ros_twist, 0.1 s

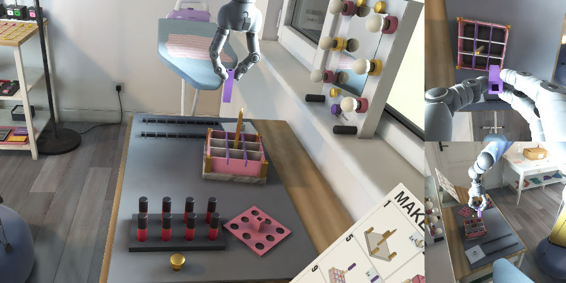R 534 -853 1042, -1 3 -100, -67 74 4, 13, tips 0 -19 176, 15 16 177, -15 16 178. Base. Camera -220 -1343 1337, 71 49 -50, 61 -78 11

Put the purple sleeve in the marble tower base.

twist: {linear: {x: 0.015, y: -0.140, z: 0.016}, angular: {x: 0.00, y: 0.00, z: -0.31}}
gripper: {position: 0.000}
thumb: {thumb_x: 0.000, thumb_y: 0.000, thumb_z: 0.000}
index: {index_x: 0.000, index_y: 0.000, index_z: 0.000}
middle: {middle_x: 0.000, middle_y: 0.000, middle_z: 0.000}
cmd_vel: {linear: {x: 0.000, y: 0.000}, angular: {z: 0.00}}
